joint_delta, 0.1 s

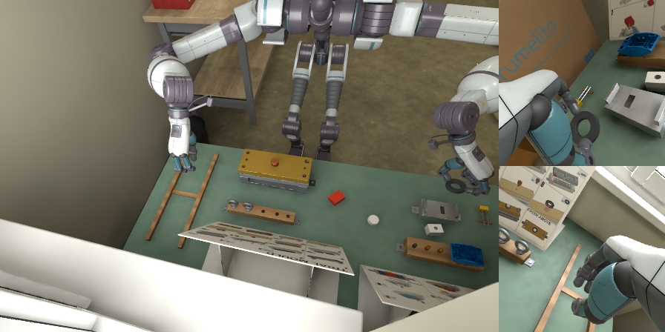R joints 100 63 -50 110 60 -82 40, 776 -346 141, 0 0 -100, 100 0 0, 20, tips 21 38 153, 34 78 154, 9 78 154. L joints 146 82 -115 121 52 -90 99, 645 524 56, 1 1 -100, -53 -85 -2, 29, tips 23 -24 139, 24 -90 139, 9 -56 78. Torso joints 276. Base. Camera 1256 87 925, -52 -24 -82, -26 96 -11

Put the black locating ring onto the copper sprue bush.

R500499499499499500499499t500500500i500500500m500500500 L512491531518524488460485t501488496i501509497m500500500 B500500500
